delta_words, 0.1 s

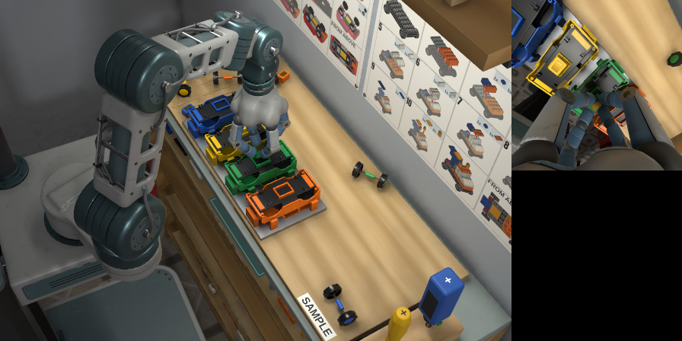R 13 1008 883, 3 100 -6, 49 -7 -87, 14, tips 0 -17 157, 19 0 157, 0 16 157, -22 0 157. Base. Camera 1135, 0 78 63, 100 0 0

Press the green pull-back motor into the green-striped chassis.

R down 2 close 14t500519489i471498483m501473482r528498484 B500500500
